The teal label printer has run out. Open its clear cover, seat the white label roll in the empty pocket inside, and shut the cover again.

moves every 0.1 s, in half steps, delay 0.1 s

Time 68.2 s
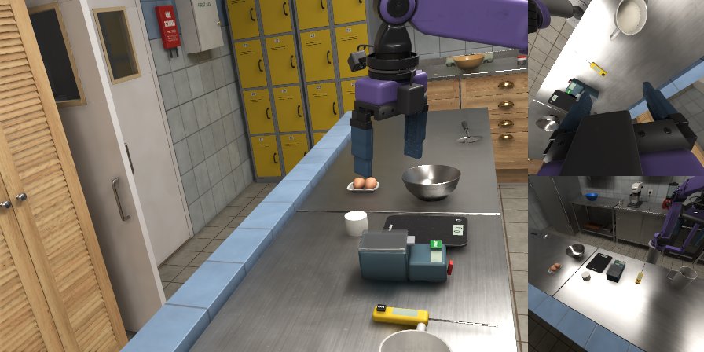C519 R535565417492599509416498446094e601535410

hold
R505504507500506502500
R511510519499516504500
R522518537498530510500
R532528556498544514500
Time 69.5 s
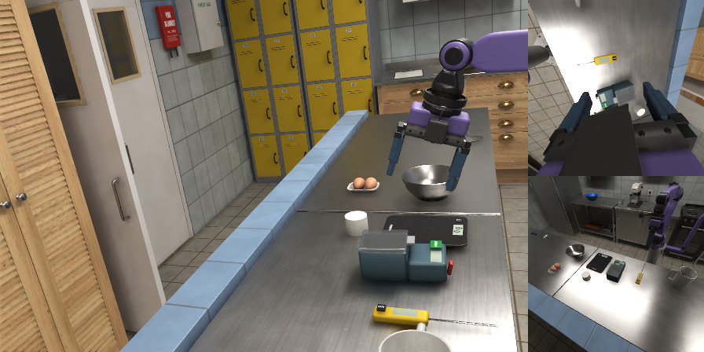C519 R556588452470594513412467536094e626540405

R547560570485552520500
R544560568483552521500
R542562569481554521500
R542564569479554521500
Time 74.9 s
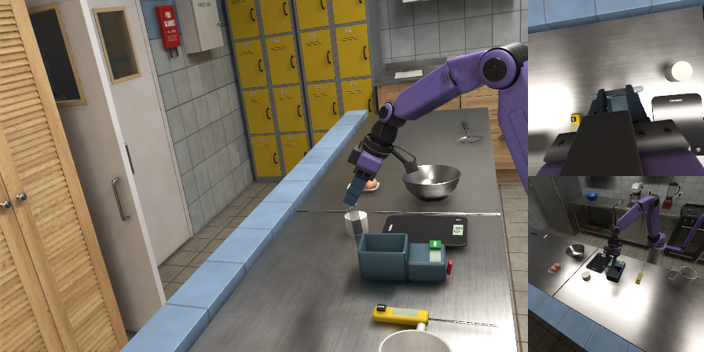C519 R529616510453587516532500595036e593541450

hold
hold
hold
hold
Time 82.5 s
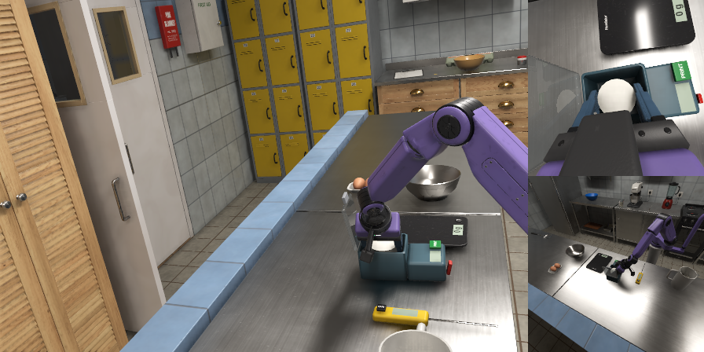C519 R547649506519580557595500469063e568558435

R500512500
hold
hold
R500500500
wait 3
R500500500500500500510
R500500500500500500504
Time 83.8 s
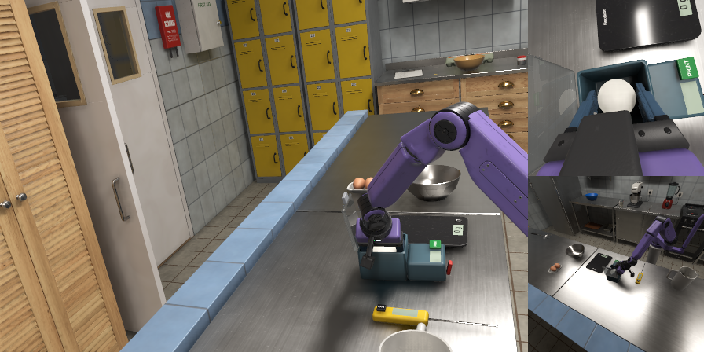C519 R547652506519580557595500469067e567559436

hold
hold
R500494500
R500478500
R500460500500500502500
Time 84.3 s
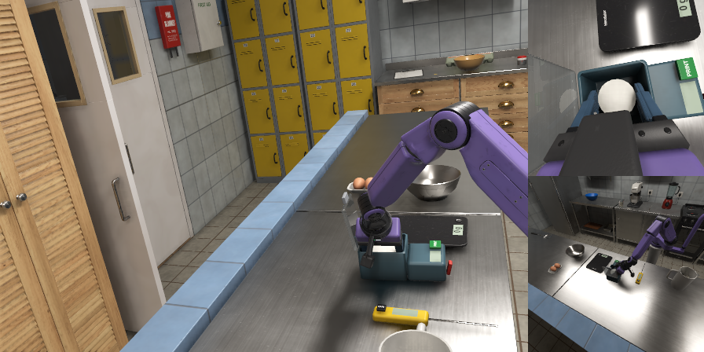C519 R547651506519580557595500469066e567559436

R502446500499504504500
R502442498498510514500
R500450498494522531500
R500458498492534544500
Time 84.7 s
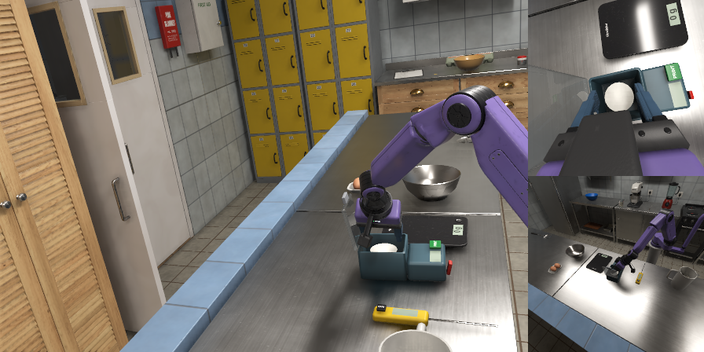C519 R547639505515582555593508463066e571553433

R496460501491538546500
R492460501489540546500
R488458502487540546500
R486456504484540543500
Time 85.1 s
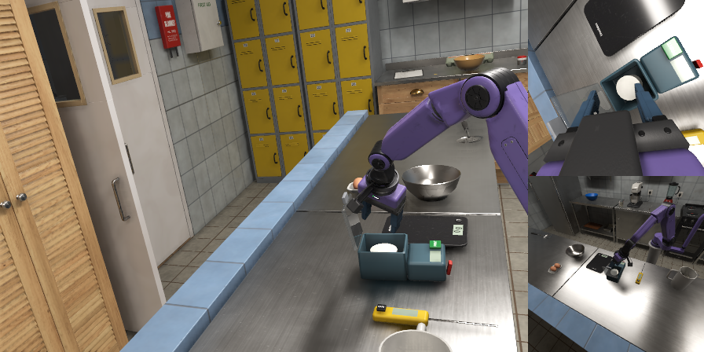C519 R546630506499589546570533437066e578547431

R484456504482540541500
R482458505480540541500
R481460507478542542500
R479464505476542540500
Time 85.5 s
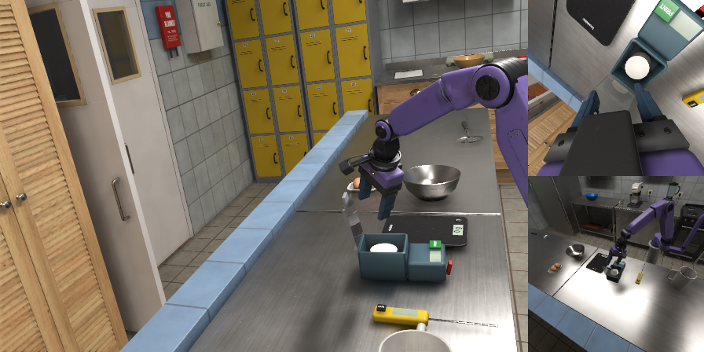C519 R542620507483592535534539415066e583544432

R477466505475540538500
R475470506473540536500
R475476506471540535500
R477480505470538531500
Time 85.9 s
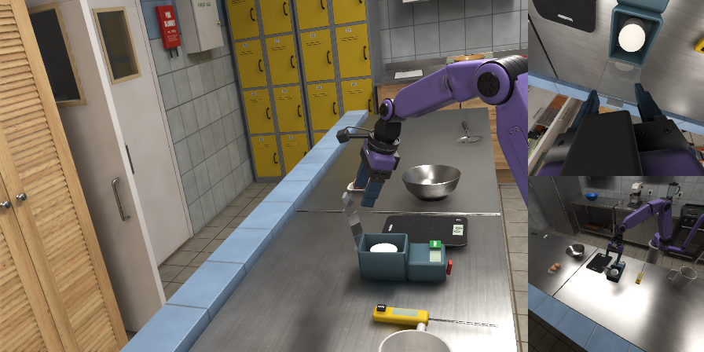C519 R537613508466591525495525403066e585543435

R479486505472532526500
R482492503477524522500
R490498501486516512500
R494500501493508507500
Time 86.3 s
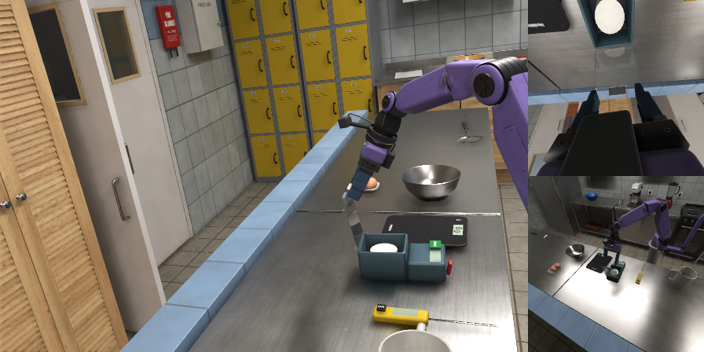C519 R533610509454587516471502404066e586544439

R496500501
hold
hold
R490510503500500500490
R481520507500500500487
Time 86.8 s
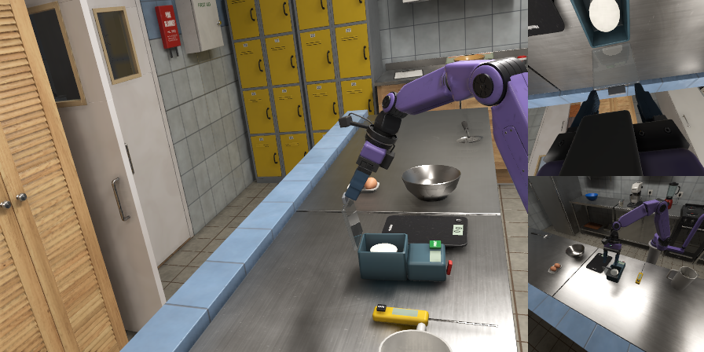C519 R532611509452587516469500405066e586545440

R481526505
R484524504
R490514503
hold
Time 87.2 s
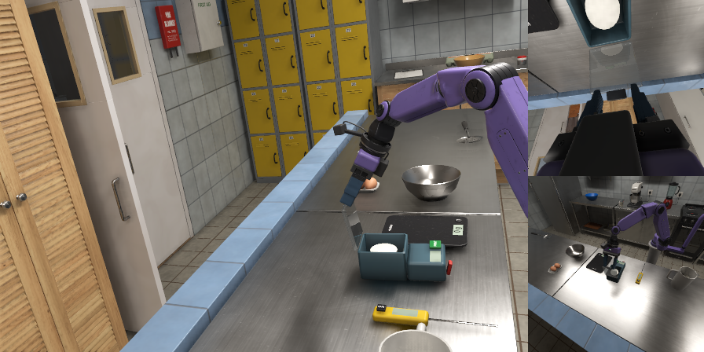C519 R528615510453587516469500405053e583547443

hold
R500500500500500500480
hold
R502500498
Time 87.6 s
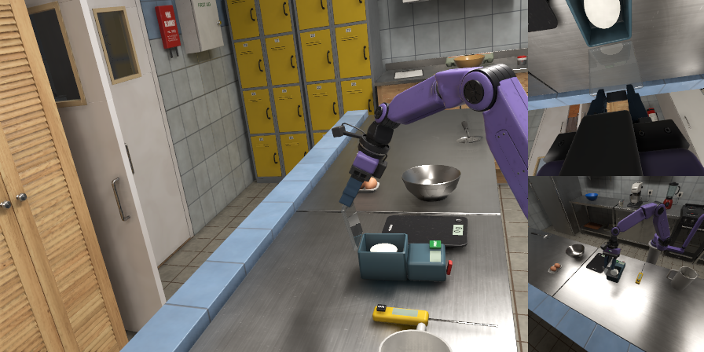C519 R528616510452587516469500405036e583547443

R512498496
R523496493500500502495
R538498486501500504500
R554500482501498504500
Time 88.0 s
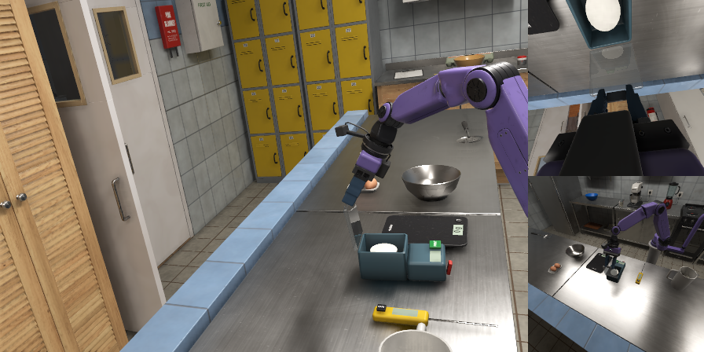C519 R530615509451586516469500405036e585546442

R562506481500498502500
R562514481500500502500
R560522481501500504500
R556530482501500504500
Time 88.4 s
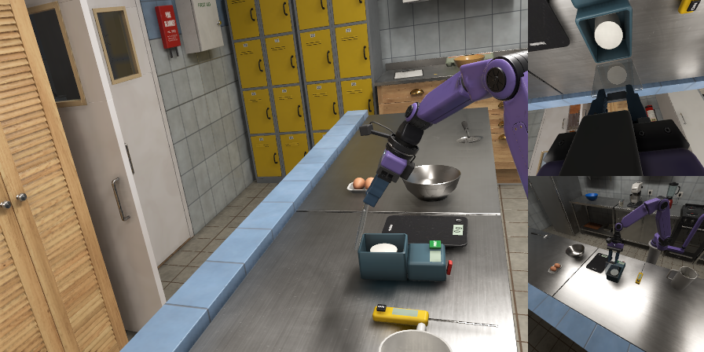C519 R543617505448584517469500405036e591542436

R552538484501500504500
R548544485501500504500
R543550488501500504500
R537554489501500504490e512516514
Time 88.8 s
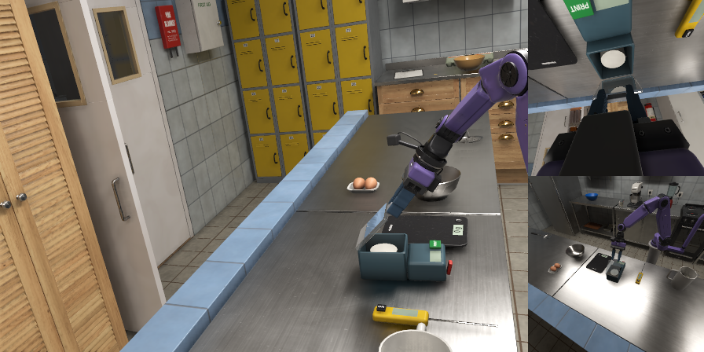C519 R555624501445581518469500405036e596541435

R529560492503500504500
R523562493501500504500
R514556496500500502500
R508548497500500500500
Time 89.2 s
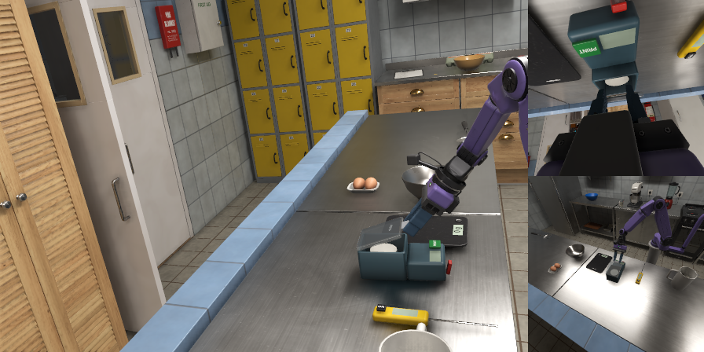C519 R561637499441578519469500405036e598545440

R504534497500500500500
R500524500
R500520500
R500522500
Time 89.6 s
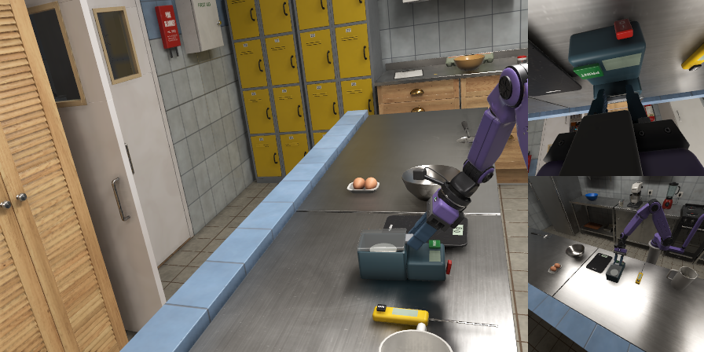C519 R562644499439577520469500405036e599548444

R500520500
hold
hold
R500510500499500496520
R500506500499500496522
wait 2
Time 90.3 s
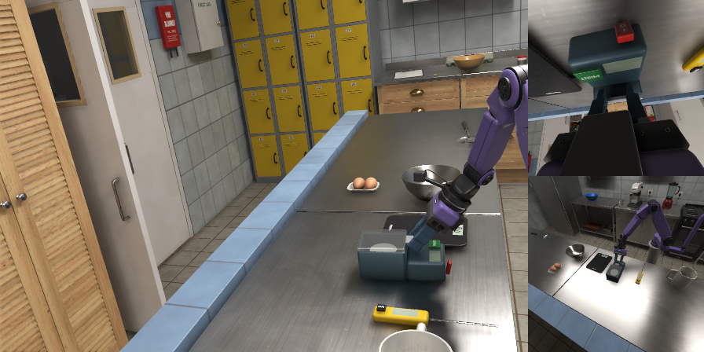C519 R562645499439577520469500405036e599549445

hold
R502496500
R512484496500500500500
R523470491500500500519
